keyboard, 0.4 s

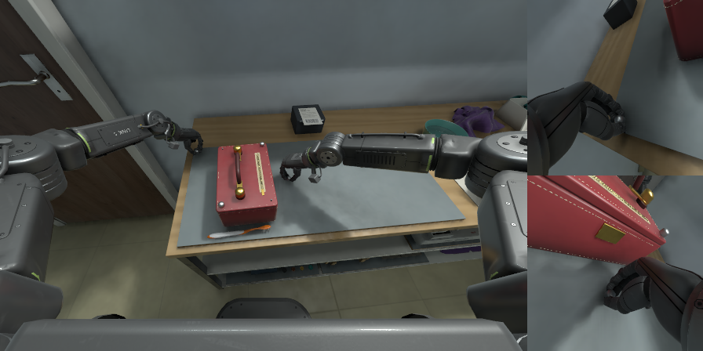R 88 519 395, -1 100 0, -85 -1 53, 9, tips 13 28 105, 20 50 105, 5 49 106, -8 34 49, -18 33 45. L -258 518 525, 0 100 0, -64 0 -77, 9, tips 12 -27 104, 20 -48 106, 5 -49 105, -8 -34 49, -18 -35 44. Base. Head 0 52. Camera 1307, 0 79 61, 100 0 0

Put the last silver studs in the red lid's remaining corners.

R> a9 r65 s20 q4 x9 L> d17 r65 s12 e4 x9 ring 0 -1 -1
